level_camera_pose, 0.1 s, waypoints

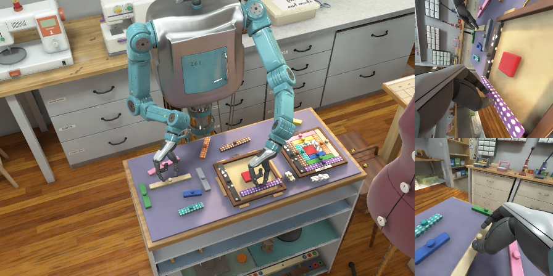R -189 1246 1017, 24 83 -50, -90 0 -43, 21, tips 16 22 124, 15 72 125, 6 44 74. L 159 1229 958, 12 84 -54, 98 0 22, 3, tips 15 -34 125, 16 -59 126, 7 -44 64. Base. Camera 1293, -2 71 70, 100 3 0
R453812504524583450410500457021t500500500i500500500m500500500 L540807490512584446598500522003t500500500i500500500m500500500 B500500500

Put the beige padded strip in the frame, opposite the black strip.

R453814504525582449410500456015t500505500i500495500 L540810489511583446598501521001t501492498i501508498
